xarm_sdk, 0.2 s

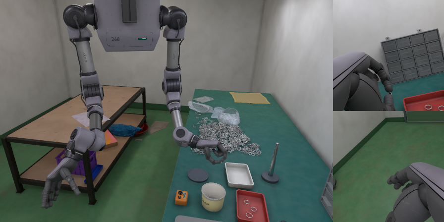R 499 -299 149, 74 16 -65, -7 -95 -32, 96, tips 15 -12 123, 26 105 124, 5 106 125, -16 106 122, -40 102 103. L 423 345 141, 61 36 -71, -21 -79 -58, 0, tips 15 -37 109, 21 -53 109, 5 -44 69, -11 -41 61, -27 -39 55. Base. Camera 1172 -96 723, -90 22 -38, 24 97 1
right.set_servo_cartesian([499.2, -299.1, 149.2, -154.1, -43.4, -22.7])
right.set_gripper_position(850)
right.move_thumb(15.0, -12.1, 123.1)
right.move_index(25.9, 105.4, 124.4)
right.move_middle(5.0, 106.3, 125.3)
right.move_ring(-16.1, 106.2, 121.7)
right.move_little(-39.7, 102.0, 103.2)
left.set_servo_cartesian([422.9, 344.6, 141.4, -140.8, -23.7, -32.9])
left.set_gripper_position(0)
left.move_thumb(15.2, -36.5, 108.8)
left.move_index(21.4, -53.2, 109.4)
left.move_middle(5.0, -43.7, 68.5)
left.move_ring(-11.4, -40.5, 61.3)
left.move_little(-27.3, -38.5, 54.8)
base.move(0.0, 0.0, 0.0)

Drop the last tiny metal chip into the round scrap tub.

right.set_servo_cartesian([498.0, -297.9, 148.5, -154.2, -43.3, -22.8])
left.set_servo_cartesian([421.7, 346.2, 141.4, -140.8, -23.7, -33.1])
left.move_thumb(15.6, -39.5, 107.5)
left.move_index(21.4, -50.4, 108.0)
left.move_middle(5.0, -43.7, 68.8)
left.move_ring(-11.4, -40.5, 61.9)
left.move_little(-27.1, -38.6, 54.7)
base.move(17.7, -24.5, -3.4)
